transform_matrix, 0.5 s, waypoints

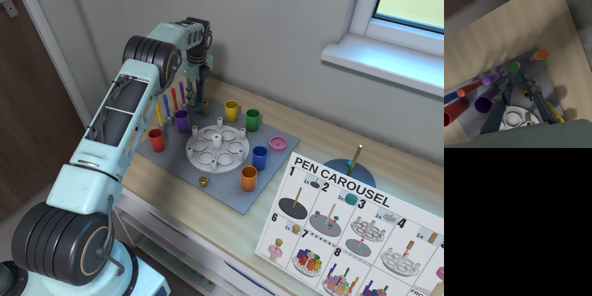R 679 292 79, 4 16 -99, 98 -19 1, 31. Base. Camera -7 -331 822, 53 40 -74, 57 -82 -4
matrix: 0.187 0.982 0.037 0.679 0.969 -0.190 0.160 0.292 0.164 0.006 -0.986 0.079; gripper: 0.031
base: 0.000 0.000 0.000

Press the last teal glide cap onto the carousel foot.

matrix: 0.164 0.986 0.041 0.679 0.972 -0.169 0.163 0.292 0.167 0.013 -0.986 0.065
